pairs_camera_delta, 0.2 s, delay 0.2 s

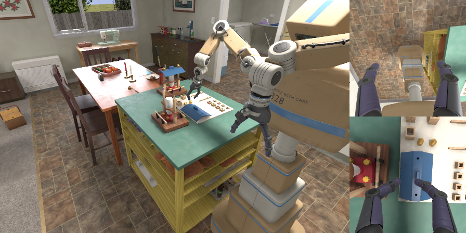R 126 -134 1367, -16 66 74, 84 -30 45, 31, tips 0 -24 146, 0 23 147. L 258 83 656, 2 85 53, -53 -44 72, 126, tips 0 75 146, 0 -74 147. Base. Camera 768, -2 -85 -53

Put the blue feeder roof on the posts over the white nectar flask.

R: position x=+31 y=+34 z=+48 rotation rx=-3.1 ry=+0.8 rz=-2.1 grip=+1 thumb thumb_x=+0 thumb_y=-1 thumb_z=+0 index index_x=+0 index_y=+1 index_z=+0 | L: position x=+0 y=+0 z=+1 rotation rx=-0.1 ry=+0.0 rz=+0.0 | base forward=+0 left=+0 turn_left=+0.0
